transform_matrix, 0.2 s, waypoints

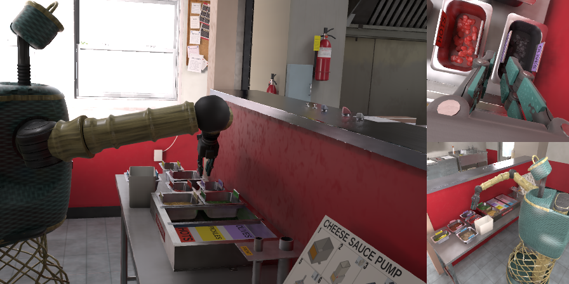R 774 41 156, 11 41 -90, 97 -25 0, 21. Camera -185 -1732 630, 48 86 -17, 87 -48 4
matrix: 0.226 0.968 0.107 0.774 0.876 -0.250 0.413 0.041 0.427 0.000 -0.904 0.156; gripper: 0.021

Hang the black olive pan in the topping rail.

matrix: 0.226 0.968 0.108 0.792 0.878 -0.251 0.408 0.075 0.422 0.003 -0.907 0.146
